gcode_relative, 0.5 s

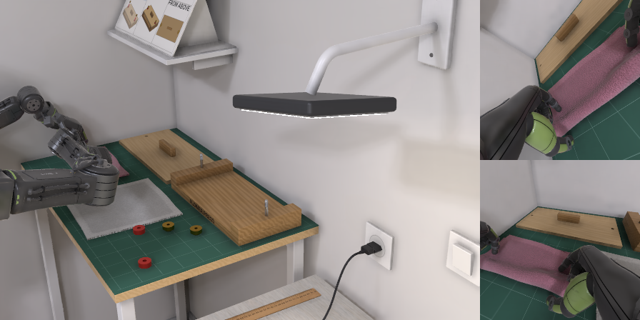R 538 217 29, 9 57 -82, 98 -18 -1, 31, tips 15 15 124, 15 78 125, 7 44 74, -10 40 66, -21 39 59. L 567 396 28, 2 17 -99, -99 17 1, 31, tips 15 -15 125, 15 -78 125, 6 -43 74, -10 -41 66, -21 -39 60. Base. Camera -266 -1356 805, 60 69 -40, 75 -66 -3

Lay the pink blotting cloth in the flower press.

T1 G91 G1 X-0.2 Y0.1 Z-10.2 A0.4 B0.2 C0.0 S31.0
T2 G91 G1 X-0.7 Y-0.2 Z-10.1 A0.0 B0.0 C0.0 S30.7
